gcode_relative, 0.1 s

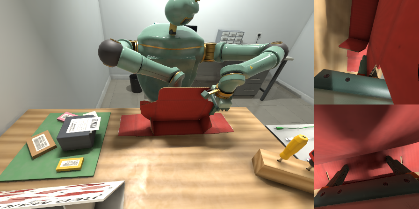R 410 -12 17, 25 0 -97, 0 -100 0, 110. L 456 159 89, -22 0 -98, -98 1 22, 3. Base. Camera 946 -166 498, -80 11 -59, 10 99 5

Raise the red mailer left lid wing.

T1 G91 G1 X0.0 Y0.0 Z0.0 A0.0 B0.0 C0.0 S110.0
T2 G91 G1 X-0.9 Y0.3 Z-3.4 A0.0 B0.0 C0.0 S0.0
